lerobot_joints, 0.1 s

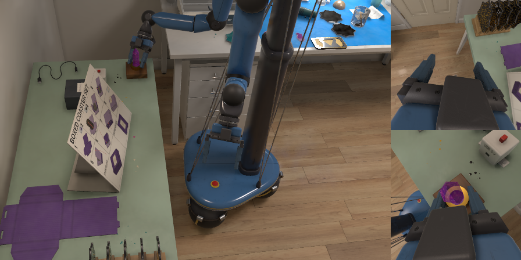R joints 10 1 90 42 -81 -79, 496 -141 55, 28 62 -73, 91 -41 0, 54. L joints 75 -7 133 0 -84 0, 187 623 240, 18 65 -74, 96 -26 0, 94. Torso joints 750. Base. Camera 391 1484 1288, -9 -69 -72, -100 6 6
{"right_j1.pos": 10.4, "right_j2.pos": 0.6, "right_j3.pos": 90.0, "right_j4.pos": 42.1, "right_j5.pos": -80.8, "right_j6.pos": -79.4, "right_grip.pos": 58, "left_j1.pos": 75.2, "left_j2.pos": -6.8, "left_j3.pos": 132.9, "left_j4.pos": 0.2, "left_j5.pos": -84.0, "left_j6.pos": -0.5, "left_grip.pos": 100, "t1.pos": 749.8, "forward.pos": 0.0, "left.pos": 0.0, "turn_left.pos": 0.0}

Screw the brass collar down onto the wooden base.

{"right_j1.pos": 7.4, "right_j2.pos": -5.3, "right_j3.pos": 95.9, "right_j4.pos": 37.8, "right_j5.pos": -68.4, "right_j6.pos": -63.6, "right_grip.pos": 47, "left_j1.pos": 75.0, "left_j2.pos": -6.8, "left_j3.pos": 132.9, "left_j4.pos": 0.0, "left_j5.pos": -84.1, "left_j6.pos": -0.3, "left_grip.pos": 100, "t1.pos": 749.5, "forward.pos": -0.1, "left.pos": -0.1, "turn_left.pos": 0.0}
